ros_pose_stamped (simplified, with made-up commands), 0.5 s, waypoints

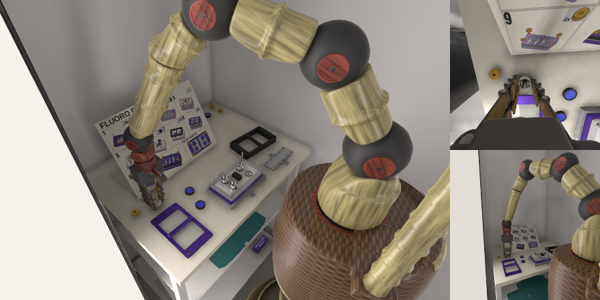R 614 58 30, 0 0 -100, -33 -94 0, 29. Base. Camera 166 514 775, 29 -70 -66, -93 -38 0
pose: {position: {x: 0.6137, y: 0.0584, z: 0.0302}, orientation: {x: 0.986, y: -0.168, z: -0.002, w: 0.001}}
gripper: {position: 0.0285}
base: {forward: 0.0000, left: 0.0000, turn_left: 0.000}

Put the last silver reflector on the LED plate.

pose: {position: {x: 0.5925, y: 0.0395, z: 0.0640}, orientation: {x: 0.985, y: -0.170, z: -0.003, w: 0.002}}
gripper: {position: 0.0182}
